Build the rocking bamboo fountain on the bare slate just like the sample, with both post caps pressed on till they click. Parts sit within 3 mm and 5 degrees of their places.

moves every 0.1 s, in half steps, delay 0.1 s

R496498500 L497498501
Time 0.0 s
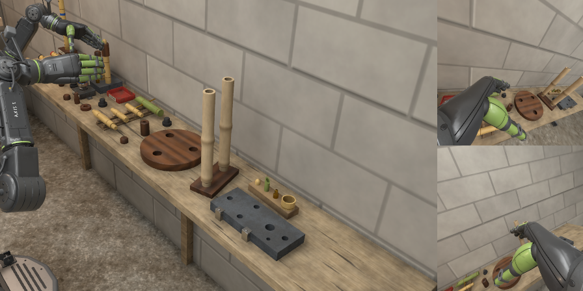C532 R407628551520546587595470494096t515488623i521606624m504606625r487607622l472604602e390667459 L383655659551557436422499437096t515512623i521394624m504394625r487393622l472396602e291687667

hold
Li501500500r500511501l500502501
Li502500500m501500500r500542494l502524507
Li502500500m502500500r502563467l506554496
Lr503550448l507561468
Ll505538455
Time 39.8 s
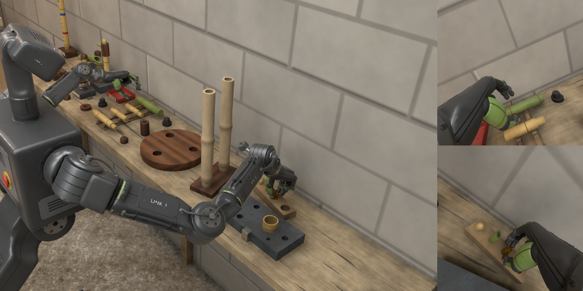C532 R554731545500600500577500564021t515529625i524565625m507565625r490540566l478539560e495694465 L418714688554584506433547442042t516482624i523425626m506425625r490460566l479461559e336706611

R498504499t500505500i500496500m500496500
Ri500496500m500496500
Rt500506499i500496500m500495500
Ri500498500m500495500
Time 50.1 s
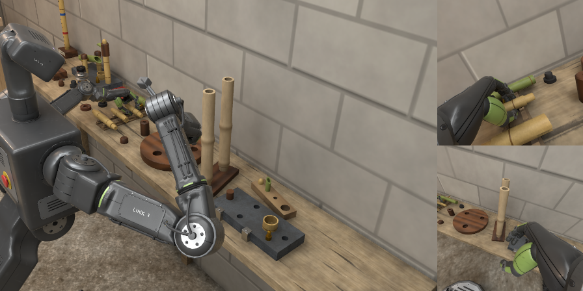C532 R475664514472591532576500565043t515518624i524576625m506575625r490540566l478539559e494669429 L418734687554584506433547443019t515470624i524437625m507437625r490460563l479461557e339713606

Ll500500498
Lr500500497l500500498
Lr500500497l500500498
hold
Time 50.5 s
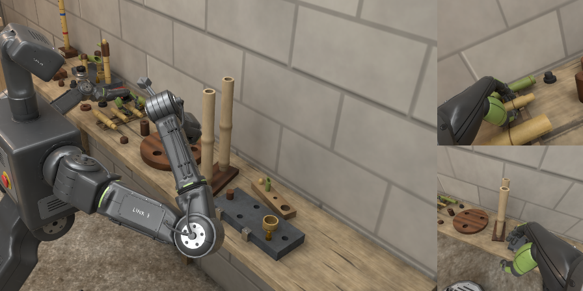C532 R475664514472591532576500565043t515518624i524576625m506575625r490540566l478539559e494669429 L418734687554584506433547443018t515470624i524437626m506437625r491460560l479460554e339713606

Lr500499498l500499498
L500500500
hold
Lr499499499l500499499
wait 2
L500480500r500499499
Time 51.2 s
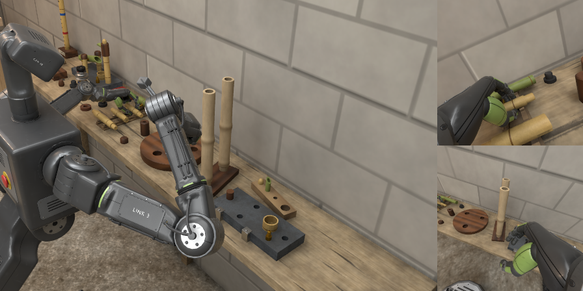C532 R475664514472591532576500565043t515518624i524576625m506575625r490540566l478539559e494669429 L418734687554584506433548443018t515470624i524437626m506437625r490459557l478459551e339713607

L498458499
L496432495
L494418490502500501500
L489404484
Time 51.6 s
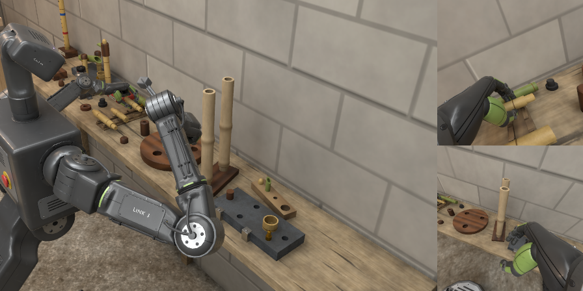C532 R475664514472591532576500565043t515518624i524576625m506575625r490540566l478539559e494669429 L417724686554584506433547443018t515471624i524437626m506437625r490458556l478458551e337710608

L484398479503500502500
L484396476
L482396475502500501500
L483394474502500501500
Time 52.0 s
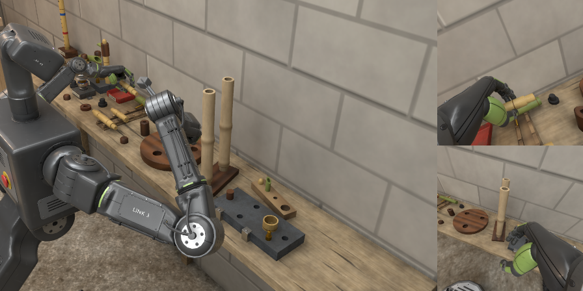C532 R475664514472591532576500565043t515518624i524576625m506575625r490540566l478539559e494669429 L413700682553584508433548444018t515471624i524437626m506437625r490458556l478458551e329702612

L483396474501500503500
L482398475501500503500
L480394474502500501500
L481396473502500501500
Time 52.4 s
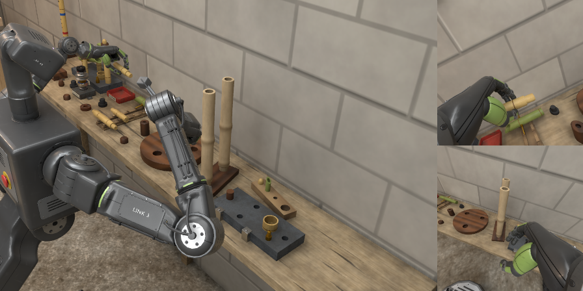C532 R475664514472591532576500565043t515518624i524576625m506575625r490540566l478539559e494669429 L410681678551585509432547444018t515471624i524437626m506437625r490458556l478458551e326695614

L482398475502500501500
L484408476502500501500
L486422480502500501500
L490440485
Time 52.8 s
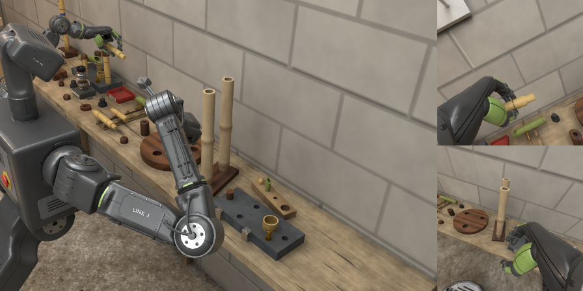C532 R475664514472591532576500565043t515518624i524576625m506575625r490540566l478539559e494669429 L406661673551586510432547444018t515471624i524437626m506437625r490458556l478458551e324684618

L494458490502500501500
L496478495
Lt503482495i498511496r500499499
hold
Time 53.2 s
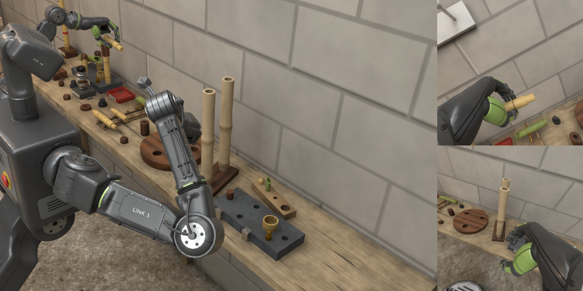C532 R475664514472591532576500565043t515518624i524576625m506575625r490540566l478539559e494669429 L405654671550586511431547444018t515471624i524437626m506437625r490458556l478458551e325679620

L501498498
hold
B500495500
B500487500
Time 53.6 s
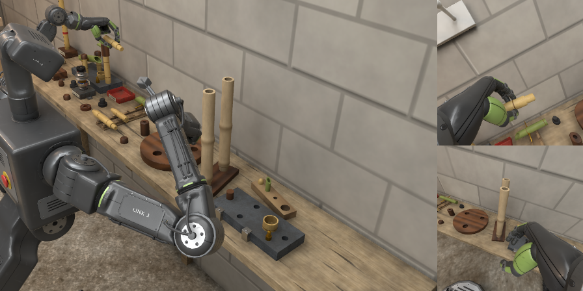C532 R475663514472591532576500565043t515518624i524576625m506575625r490540566l478539559e494669429 L405654671550586511431547444018t515471624i524438625m506437625r490457556l478458551e325679620

B500477500
L506492490 B500468500
B500459500
B500452500
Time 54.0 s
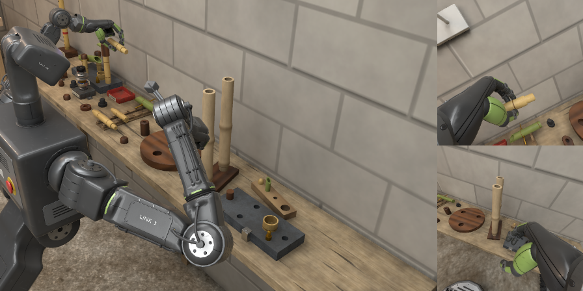C532 R482663506473591532576500565043t515518624i524576625m506575625r490540566l478539559e499669421 L412654663550586511431547444018t515471624i524438625m506437625r490457556l478458551e331679613

B500445501
B499440501
B499437500
B500434500
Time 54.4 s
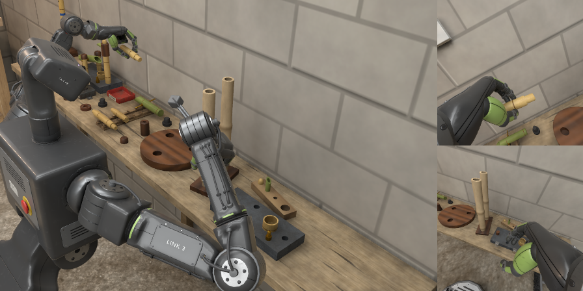C532 R498664488472591532576500565043t515518624i524576625m506575625r490540566l478539559e514669404 L427654645550586511431547444018t515471624i524438625m506437625r490457556l478458551e345679595

B500432500
B500432501
B500434501
B500436501
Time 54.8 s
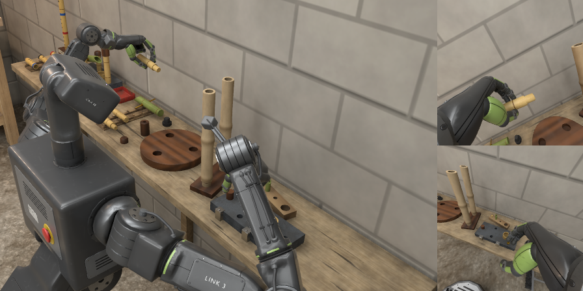C532 R516664465472591532576500565043t515518624i524576625m506575625r490540566l478539559e533669383 L446654622550586511432547444018t515471624i524438625m506437625r490457556l478458551e364679573

B499440500
B499445500
B500452500
B500459500
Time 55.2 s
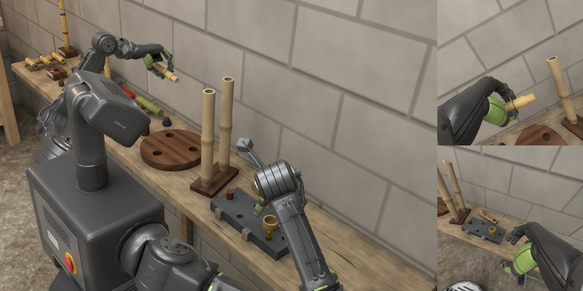C532 R533664446472591532576500565043t515518624i524576625m506575625r490540566l478539559e550669363 L462654603550586512432547444018t515471624i524438625m506437625r490457556l478458551e380679553

B500468500
B500476500
B500485500
hold
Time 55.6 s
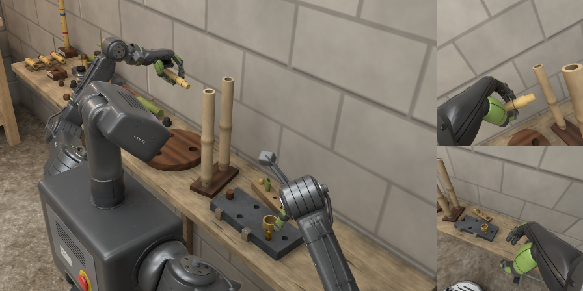C532 R541664436472591532576500565043t515518624i524576625m506575625r490540566l478539559e560669352 L471654593550586512432547444018t515471624i524438625m506437625r490457556l478458551e390679542

hold
L496498502500500500500 B500500500
L503484495504500505500
L515466483510498511500
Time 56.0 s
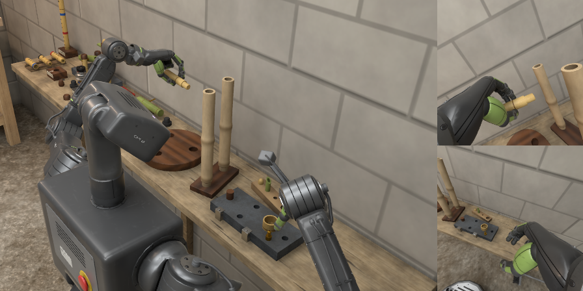C532 R541663436472591532576500565043t515518624i524576625m506575625r490540566l478539559e560669351 L471653593549586512431547445018t515471624i524438625m506437625r490457556l478458551e392678541

L527444470516496516500
L539432462520496521500
L548424454522496525500
L555426446523496528500
